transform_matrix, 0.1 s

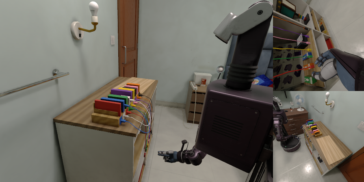R 345 -143 558, 84 54 -2, 35 -57 -74, 22, tips 12 22 104, 20 56 105, 6 56 105, -9 34 55, -18 33 50. Base. Camera 27 493 1214, 59 -73 -34, -77 -64 3
matrix: 0.408 0.352 0.842 0.345 -0.617 -0.573 0.539 -0.143 0.672 -0.740 -0.017 0.558; gripper: 0.022; thumb: 0.012 0.022 0.104; index: 0.020 0.056 0.105; middle: 0.006 0.056 0.105; ring: -0.009 0.034 0.055; little: -0.018 0.033 0.050
base: 0.000 0.000 0.000

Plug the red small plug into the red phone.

matrix: 0.354 0.383 0.853 0.344 -0.533 -0.666 0.521 -0.145 0.768 -0.639 -0.031 0.550; thumb: 0.012 0.021 0.104; index: 0.020 0.057 0.106
